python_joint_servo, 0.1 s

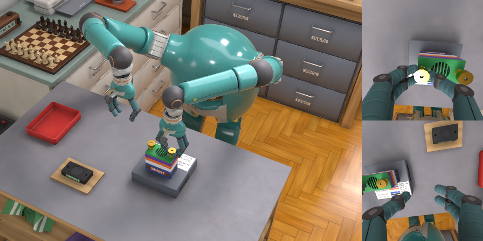R joints 154 67 -101 87 123 -97 153, 514 -183 234, 1 0 -100, -24 -97 0, 45, tips 0 -32 145, 12 30 146, -12 30 146. L joints 152 36 -110 67 132 -84 135, 558 6 167, 0 0 -100, -12 -99 0, 17, tips 0 18 145, 12 -16 146, -12 -16 146. Torso joints 370. Base. Camera 1637 357 1366, -70 -21 -68, -32 95 3
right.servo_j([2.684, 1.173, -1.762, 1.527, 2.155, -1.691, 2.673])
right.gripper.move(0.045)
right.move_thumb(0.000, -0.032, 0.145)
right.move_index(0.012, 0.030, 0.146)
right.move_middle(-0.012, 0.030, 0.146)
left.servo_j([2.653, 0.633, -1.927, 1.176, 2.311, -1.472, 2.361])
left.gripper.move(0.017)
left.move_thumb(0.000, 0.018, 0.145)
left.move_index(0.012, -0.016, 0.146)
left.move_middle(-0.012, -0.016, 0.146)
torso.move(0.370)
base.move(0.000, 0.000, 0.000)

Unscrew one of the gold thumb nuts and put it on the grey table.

right.servo_j([2.686, 1.173, -1.761, 1.527, 2.156, -1.693, 2.673])
right.move_index(0.012, 0.031, 0.146)
right.move_middle(-0.012, 0.031, 0.146)
left.servo_j([2.703, 0.609, -2.027, 1.165, 2.399, -1.438, 2.812])
left.gripper.move(0.003)
left.move_thumb(0.000, 0.019, 0.145)
left.move_index(0.012, -0.015, 0.146)
left.move_middle(-0.012, -0.015, 0.146)
